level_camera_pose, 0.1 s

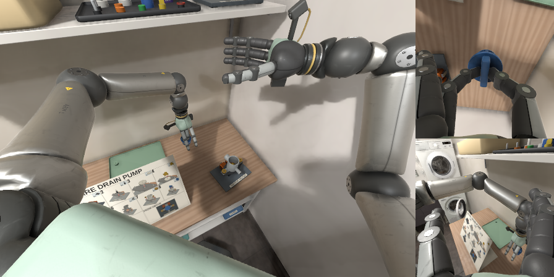R 50 141 345, -99 7 9, 9 2 100, 126, tips 0 -75 145, 23 74 147, 0 74 147, -23 74 147. L -121 600 531, 0 100 0, -52 0 86, 5, tips 0 12 144, 23 -84 143, 0 -11 146, -23 -79 145. Base. Camera 814, 0 76 65, 100 0 0
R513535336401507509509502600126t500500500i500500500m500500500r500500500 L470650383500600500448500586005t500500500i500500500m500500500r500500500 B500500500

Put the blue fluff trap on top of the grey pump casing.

L485648379500600500443500582000t500477487i500496497m500537476
